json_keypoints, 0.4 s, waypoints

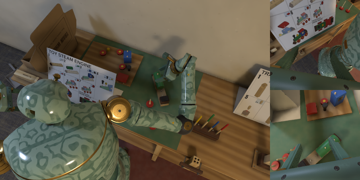R 256 -537 171, 39 43 -81, 74 -67 0, 68. L 369 143 218, -5 -71 -70, -100 7 0, 84. Base. Camera -233 -185 1131, 42 -18 -89, -40 -91 -1
{"right": {"points": [209.7, -588.5, 268.6, 223.5, -507.1, 171.0, 289.1, -566.0, 171.0]}, "left": {"points": [374.8, 228.5, 302.8, 317.2, 147.1, 218.2, 420.9, 139.6, 218.6]}, "base": [0.0, 0.0, 0.000]}

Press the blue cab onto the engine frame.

{"right": {"points": [293.5, -537.8, 281.7, 327.7, -473.8, 176.4, 363.9, -554.1, 176.3]}, "left": {"points": [374.8, 228.7, 302.7, 317.1, 147.3, 218.1, 420.9, 139.8, 218.6]}}
